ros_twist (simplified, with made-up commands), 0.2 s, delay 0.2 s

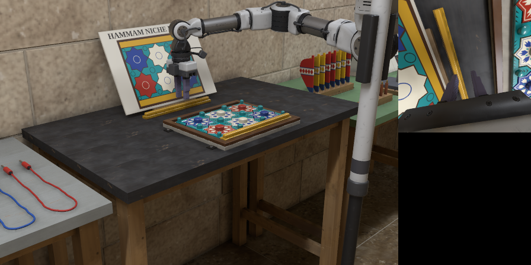R 713 388 61, -1 0 -100, -98 -19 1, 30. Base. Camera -694 1164 504, 81 -48 -34, -52 -85 -2

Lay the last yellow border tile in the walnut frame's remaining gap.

twist: {linear: {x: 0.007, y: 0.007, z: -0.002}, angular: {x: 0.00, y: 0.00, z: 0.00}}
gripper: {position: 0.030}
cmd_vel: {linear: {x: 0.000, y: 0.000}, angular: {z: 0.00}}
